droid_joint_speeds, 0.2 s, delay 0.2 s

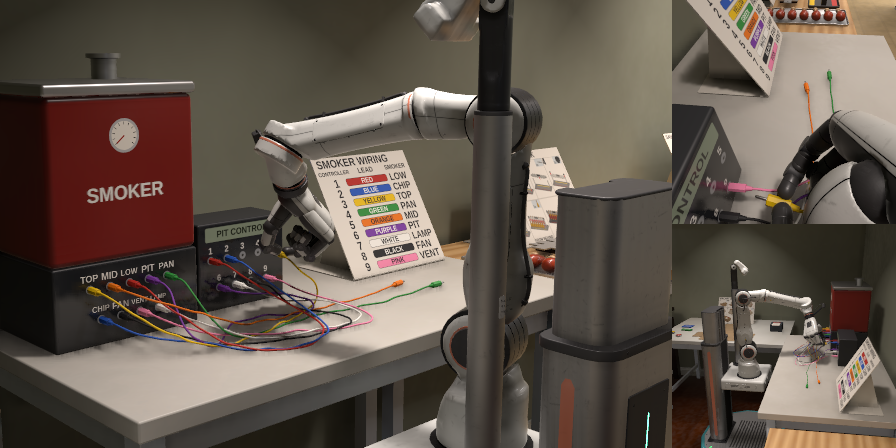R joints -17 -9 114 -59 81 119, 563 12 111, 54 12 -84, -18 -95 -25, 0, tips 24 52 155, 27 78 157, 9 64 89, -15 61 80, -31 60 72. Torso joints 349. Base. Camera -844 1197 522, 71 -68 -18, -69 -72 0

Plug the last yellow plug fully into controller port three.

[0.02, 0.14, -0.02, 0.04, -0.21, 0.08, 1.00, 0.000, 0.000, 0.000, 0.000, 0.000, 0.000, 0.000, 0.000, 0.000, 0.000, 0.000, 0.000, 0.000, 0.000, 0.000, 0.000, 0.000, 0.000, 0.00]
